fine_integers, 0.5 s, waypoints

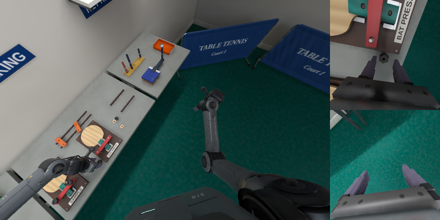R 472 -355 95, 17 9 -98, 37 -93 -2, 94. L 265 444 49, 0 0 -100, -69 -72 0, 47. Base. Camera 214 -14 864, 35 -9 -93, -24 -97 0
47247,-35528,9512,-30175,-5692,-2779,9400,26504,44383,4851,-29105,11762,30,4682,0,0,0

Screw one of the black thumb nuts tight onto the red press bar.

47251,-35526,9516,-30174,-5691,-2780,9400,26469,44603,4272,-29105,11753,15,4682,-6,7,3
